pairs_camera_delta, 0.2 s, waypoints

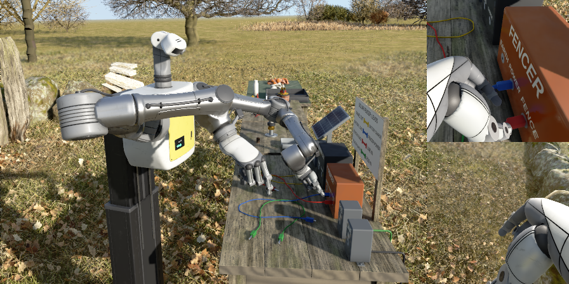R 114 116 1103, 22 88 42, 59 23 -78, 56, tips 10 1 134, 16 100 136, 7 47 81, -10 43 71. L 450 211 1727, 58 82 -2, -7 3 -100, 17, tips 15 -27 134, 16 -74 135, 7 -47 80, -11 -44 71. Base. Camera 812, -2 -96 -29

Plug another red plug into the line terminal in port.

R: position x=+0 y=+0 z=+0 rotation rx=-0.1 ry=+0.0 rz=+0.1 grip=-12 thumb thumb_x=+1 thumb_y=+9 thumb_z=+0 index index_x=+0 index_y=-9 index_z=+0 middle middle_x=-1 middle_y=+0 middle_z=+0 ring ring_x=+0 ring_y=+0 ring_z=+0 | L: position x=-17 y=-34 z=-1 rotation rx=+1.2 ry=+4.5 rz=+2.4 grip=-1 thumb thumb_x=+0 thumb_y=+0 thumb_z=+0 index index_x=+0 index_y=+0 index_z=-1 middle middle_x=+0 middle_y=+0 middle_z=+0 ring ring_x=+0 ring_y=+0 ring_z=+0
